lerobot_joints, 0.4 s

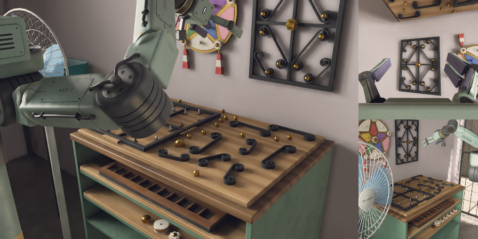R joints 89 95 -52 123 72 -80 48, 713 -212 360, 83 -19 -53, 22 98 -1, 119. Torso joints 618. Base. Camera -83 -759 477, 70 62 -36, 66 -75 -2
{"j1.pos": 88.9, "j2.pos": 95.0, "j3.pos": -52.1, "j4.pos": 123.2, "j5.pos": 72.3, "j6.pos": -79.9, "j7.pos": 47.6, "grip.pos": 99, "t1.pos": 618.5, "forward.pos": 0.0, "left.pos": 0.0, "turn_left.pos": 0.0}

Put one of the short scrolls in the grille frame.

{"j1.pos": 93.4, "j2.pos": 92.9, "j3.pos": -56.3, "j4.pos": 122.4, "j5.pos": 80.0, "j6.pos": -82.9, "j7.pos": 35.9, "grip.pos": 58, "t1.pos": 618.1, "forward.pos": 0.0, "left.pos": 0.0, "turn_left.pos": 0.0}
